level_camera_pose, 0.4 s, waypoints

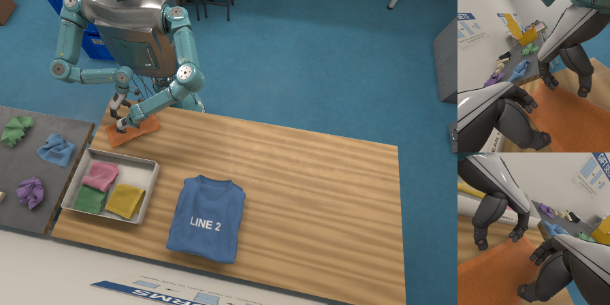R -551 1124 660, 10 99 -13, -79 0 -61, 50, tips 15 14 124, 21 80 125, 4 80 125. L -512 1123 580, -4 99 17, 98 0 22, 53, tips 15 -13 125, 21 -80 125, 4 -81 125. Base. Camera 1982, -1 93 37, 100 1 0
R362781415510599487421500439050t500500500i500500500m500500500 L372781395496599517598500522053t500500500i500500500m500500500 B500500500

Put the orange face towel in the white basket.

R362781415510599487421500439051 L372781395497599517598500520052m500499500
